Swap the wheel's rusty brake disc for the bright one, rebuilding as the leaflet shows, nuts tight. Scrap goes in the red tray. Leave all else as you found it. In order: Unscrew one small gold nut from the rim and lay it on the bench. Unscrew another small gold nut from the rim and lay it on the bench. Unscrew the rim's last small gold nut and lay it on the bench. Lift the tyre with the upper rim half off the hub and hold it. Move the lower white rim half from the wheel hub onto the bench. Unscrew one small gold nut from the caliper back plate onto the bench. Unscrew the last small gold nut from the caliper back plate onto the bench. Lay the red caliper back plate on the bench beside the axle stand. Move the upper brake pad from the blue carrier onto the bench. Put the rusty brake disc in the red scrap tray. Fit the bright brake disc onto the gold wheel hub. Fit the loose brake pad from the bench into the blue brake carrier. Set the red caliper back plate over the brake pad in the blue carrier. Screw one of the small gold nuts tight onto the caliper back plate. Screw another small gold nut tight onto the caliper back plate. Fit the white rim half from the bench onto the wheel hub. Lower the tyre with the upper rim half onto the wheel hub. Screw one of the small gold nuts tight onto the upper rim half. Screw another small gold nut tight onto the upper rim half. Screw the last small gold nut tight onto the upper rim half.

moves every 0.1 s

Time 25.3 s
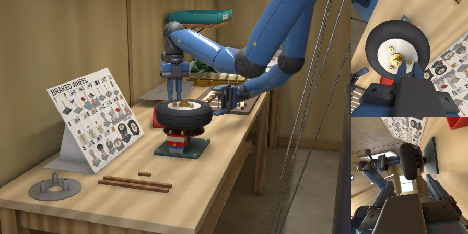C515 R537603676438500421500600500088e607560663 L497589633500600500401500483019e555548580

L500498500500548500500
L500500500500552500500
L500500500500553500500
L500499500500554500500
L500499500500554500500
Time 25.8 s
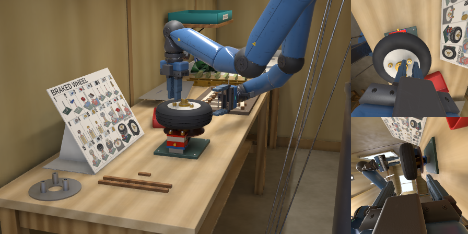C515 R537603676438500421500600500088e607560663 L497588633500600500430500572019e555548580

L500500500500553500500
L500500500500553500500
L500500500500553500500
L500500500500553500500
L500500500500553500500
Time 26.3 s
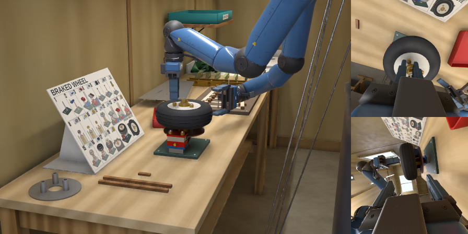C515 R537603676438500421500600500088e607560663 L497588633500600500523500597019e555548580

L500500499500553500500
L500499499500553500500
L501499500500553500500
L501500500500553500500
L500500500500553500500
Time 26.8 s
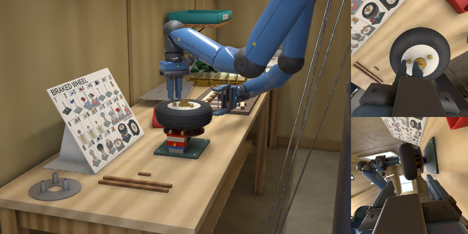C515 R537603676438500421500600500088e607560663 L497588633500600500595500532019e555548580

L500500500500553500500
L500500500500553500500
L500500500500553500500
L500499500500553500500
L500499500500553501500
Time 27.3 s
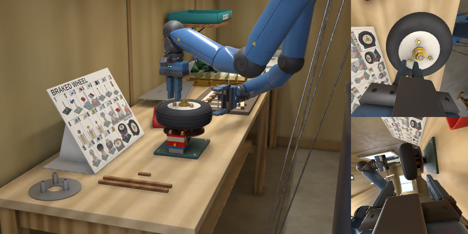C515 R537603676438500421500600500088e607560663 L497588633500600500578500437019e554548580

L500500500500553501500
L501500500500554500500
L500500500500554500500
L500500500500553500500
L500504500500541500500
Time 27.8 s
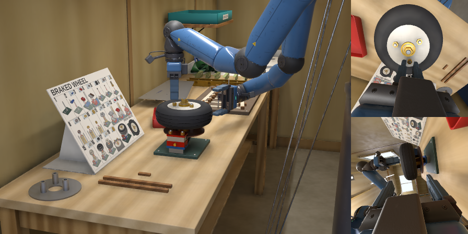C515 R537603676438500421500600500088e607560663 L497589633500600500488500401019e555548580

L500512500500520500500
L500514499
L500509499
L500503500
hold
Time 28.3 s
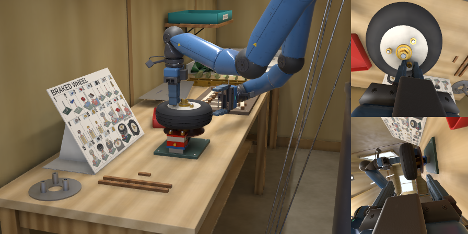C515 R537603676438500421500600500088e607560663 L497593633500600500471500404019e555548579

hold
L501500500500500500481
hold
hold
hold
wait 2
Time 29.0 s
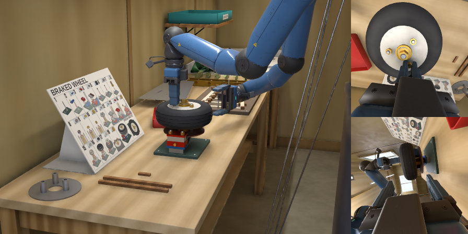C515 R537603675438500421500600500088e607560663 L497593633500600500471500404012e555548579

L500499500500496500500
L500499500500477500500
L500499500500458500500
L500499500500449500500
L500500500500447500500
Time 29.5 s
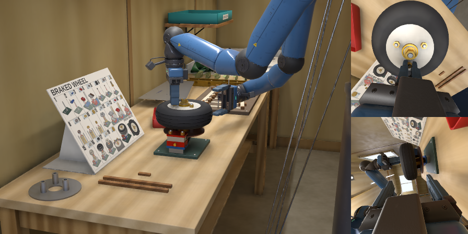C515 R537603676438500421500600500088e607560663 L497593633500600500524500403012e555549579

L500500500500447500500
L500500500500447500500
L500500500500447500500
L500500500500447500500
L500500500500446500500
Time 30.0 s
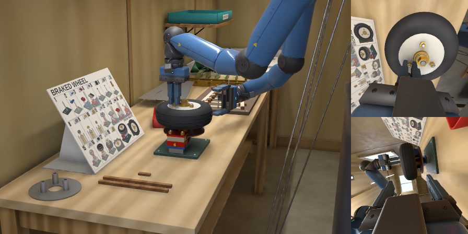C515 R537603675438500421500600500088e607560663 L497593633500600500595500468012e555548579

L500500500500446500500
L500500500500447500500
L500500500500447500500
L500500500500447500500
L500500500500447500500
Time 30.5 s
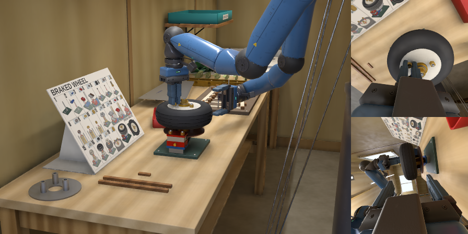C515 R537603676438500421500600500088e607560663 L497593633500600500577500563012e555548579

L501500500500447500500
L501500500501447500500
L501500500501447500500
L500500500500447500500
L500500500500447500500
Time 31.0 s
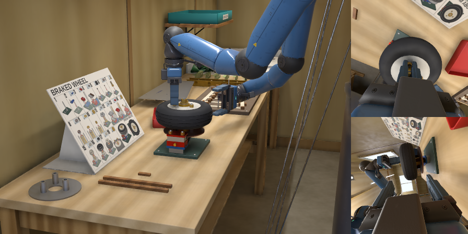C515 R537603675438500421500600500088e607560663 L497593633500600500488500599012e555548579

L501500500500446500500
L501500500500446500500
L500500501500447500500
L500500501500447500500
L501500500500447500500
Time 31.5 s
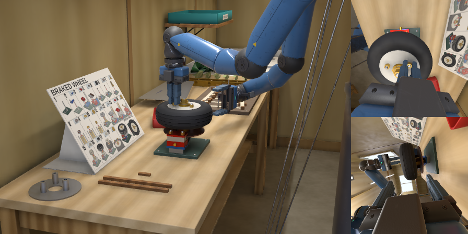C515 R537603675438500421500600500088e607560663 L497593633500600500410500543012e555548580

L500500500500447500500
L500500501500451500500
L500500501500469500500
hold
hold
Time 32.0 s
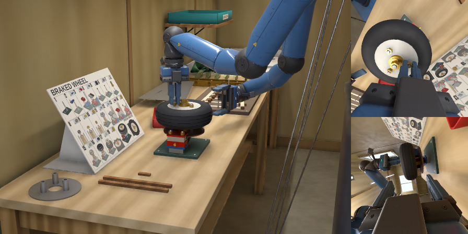C515 R537603675438500421500600500088e607560663 L497593633500600500403500477012e555548580

L500500501500500500500
hold
L500500500500500500510
L500500500500500500506
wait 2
L500499500
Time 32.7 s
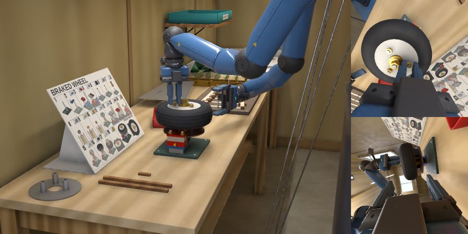C515 R537603676438500421500600500088e607560663 L497593633500600500403500477018e555548579

L500490500
L500482500500504500500
L500487500500522500500
L501496500500542500500
L501500500500552500500
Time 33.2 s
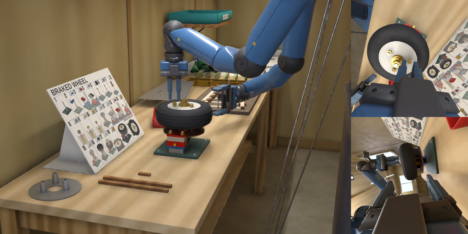C515 R537603676438500421500600500088e607560663 L497588633500600500400500509018e555548580

L500500500500553500500
L500499500500553500500
L500499500500553500500
L500500500500553500500
L500500500500553500500
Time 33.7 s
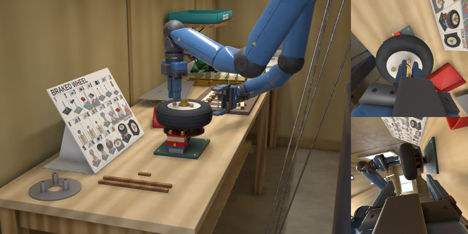C515 R537603676438500421500600500088e607560663 L497588633500600500455500589018e555548580

L500500500500553500500
L500500500500553500500
L500500499500553500500
L500500499500553500500
L500499500500553500500
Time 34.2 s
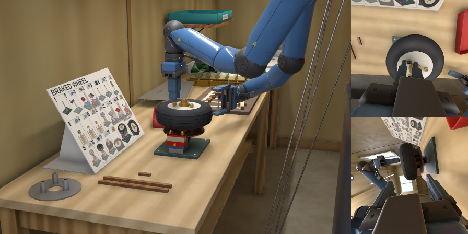C515 R537603676438500421500600500088e607560663 L497588633500600500551500586018e555548580

L500499500500553500500
L500500500500554500500
L501500500500554500500
L501500500500553500500
L500500500500553500500
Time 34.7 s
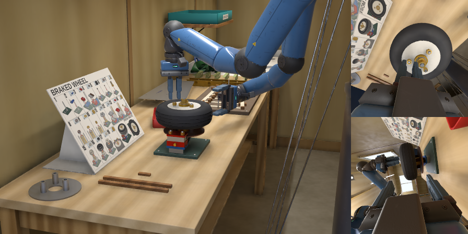C515 R537603676438500421500600500088e607560663 L497588633500600500600500502018e555548580

L500500500500553500500
L500499500500553500500
L500499500500553501500
L500500500500553501500
L500500500500553500500
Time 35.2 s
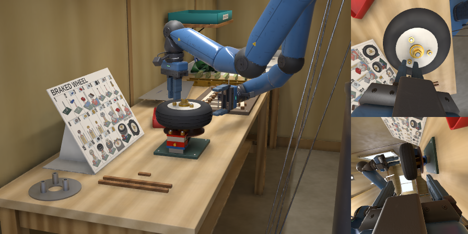C515 R537603676438500421500600500088e607560663 L497588633500600500556500417018e555548580

L500500500500553500500
L500499500500553500500
L501501500500550500500
L500508500500531500500
L500515499
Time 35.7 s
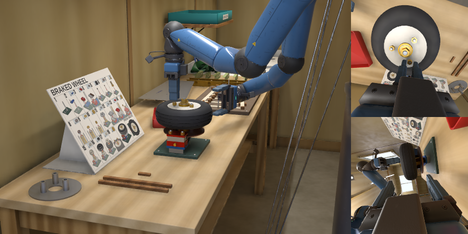C515 R537603676438500421500600500088e607560663 L497590633500600500473500404018e555548580

L500512499500501500500
L500506500
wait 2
L501499500500500500482
hold
L500500500
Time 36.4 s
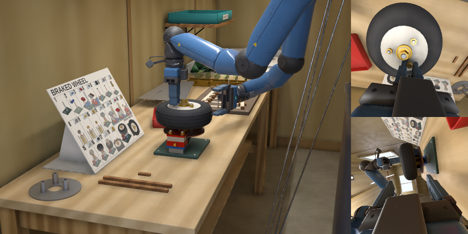C515 R537603676438500421500600500088e607560663 L497593633500600500472500404018e555548579

hold
hold
hold
L500499500500496500500
L500499500500478500500
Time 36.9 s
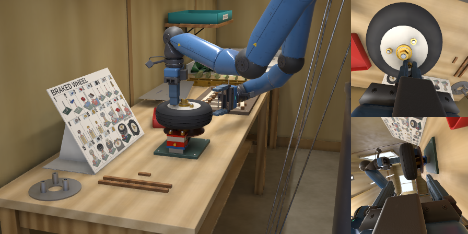C515 R537603675438500421500600500088e607560663 L497593633500600500474500403012e555548579

L500499500500458501500
L500499500500448501500
L500500500500447500500
L500500500500447500500
L500500500500446500500
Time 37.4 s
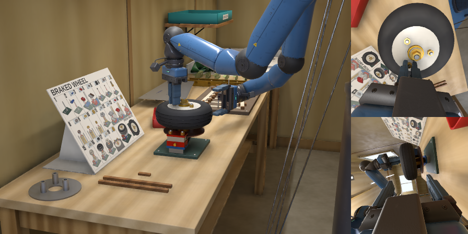C515 R537603676438500421500600500088e607560663 L497593633500600500560500420012e555548579

L500500500500446500500
L500500500500446500500
L500500500500447500500
L500500500500447500500
L500500500500446500500
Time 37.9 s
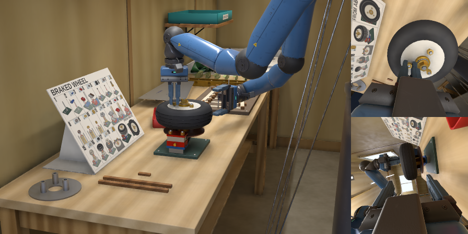C515 R537603676438500421500600500088e607560663 L497593633500600500600500509012e555548579

L500500500500446500500
L501500500500447500500
L501500500500446500500
L500500500500446500500
L500500500500447500500
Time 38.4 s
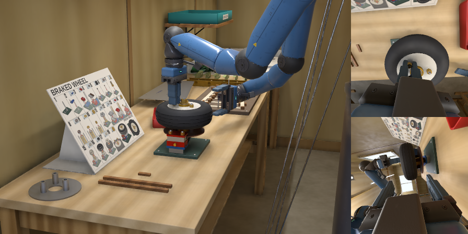C515 R537603675438500421500600500088e607560663 L497593633500600500544500590012e555548579

L501500500501447500500
L501500500501446500500
L501500500500446500500
L500500500500447500500
L500500500500447500500
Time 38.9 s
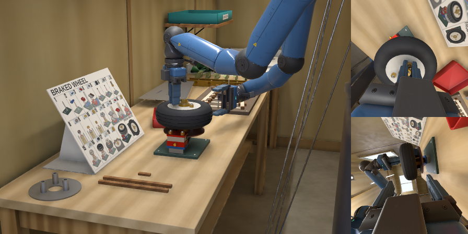C515 R537603675438500421500600500088e607560663 L497593633500600500448500585012e555548579

L501500500501446500500
L501500501501446500500
L500500500500450500500
L500497500500469500500
L500495500500489500500
